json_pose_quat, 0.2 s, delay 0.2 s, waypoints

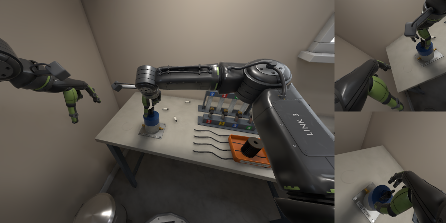R 531 31 997, -1 0 -100, 100 -2 -1, 64, tips 34 8 123, 24 88 126, 0 87 124, -10 40 66, -21 39 60. L 445 244 1088, 0 1 -100, -97 23 0, 96, tips 15 11 123, 24 -101 126, 6 -105 126, -10 -40 66, -21 -39 59. Base. Head -6 40. Camera 107 -8 1336, 76 -8 -65, -10 -99 0
{"right": {"position": [0.531, 0.031, 0.997], "rotation": [0.001, -0.714, -0.700, 0.005], "gripper": 0.064, "thumb": [0.034, 0.008, 0.123], "index": [0.024, 0.088, 0.126], "middle": [0.000, 0.087, 0.124], "ring": [-0.010, 0.040, 0.066], "little": [-0.021, 0.039, 0.060]}, "left": {"position": [0.445, 0.244, 1.088], "rotation": [0.002, -0.621, 0.784, 0.005], "gripper": 0.096, "thumb": [0.015, 0.011, 0.123], "index": [0.024, -0.101, 0.126], "middle": [0.006, -0.105, 0.126], "ring": [-0.010, -0.040, 0.066], "little": [-0.021, -0.039, 0.059]}, "base": [0.000, 0.000, 0.000], "head": [-0.104, 0.700]}

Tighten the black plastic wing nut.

{"right": {"position": [0.509, 0.013, 1.057], "rotation": [0.002, -0.714, -0.700, 0.004], "gripper": 0.070, "thumb": [0.017, 0.004, 0.125], "index": [0.024, 0.089, 0.125], "middle": [0.006, 0.089, 0.125]}, "left": {"position": [0.445, 0.246, 1.088], "rotation": [0.002, -0.624, 0.781, 0.004], "thumb": [0.015, 0.012, 0.124], "index": [0.024, -0.104, 0.125], "middle": [0.006, -0.105, 0.125], "little": [-0.021, -0.039, 0.058]}, "base": [0.000, 0.000, 0.001]}
